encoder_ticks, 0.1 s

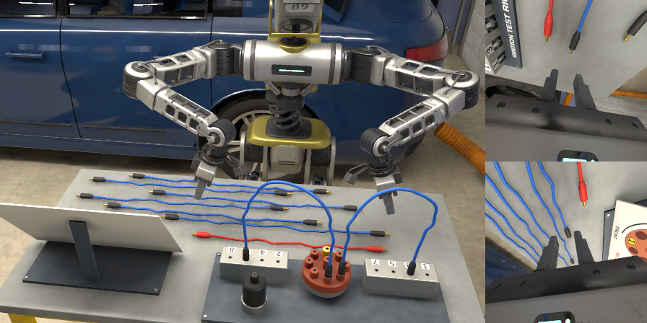R joints 98 43 -109 110 84 -93 -20, 409 -232 125, -2 -32 -95, 100 -7 1, 28. L joints 100 52 -112 112 82 -91 -27, 407 286 122, -1 31 -95, -100 -6 -1, 28. Torso joints 465. Base. Camera 1454 17 970, -81 -10 -57, -12 99 0
3162,2536,811,3295,3007,988,1825,28,3184,2643,776,3317,2976,1016,1738,28,465,0,0,2048

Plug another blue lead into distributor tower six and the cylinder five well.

3172,2539,742,3312,2948,963,1807,28,3182,2568,725,3323,2932,981,1784,28,464,0,0,2048
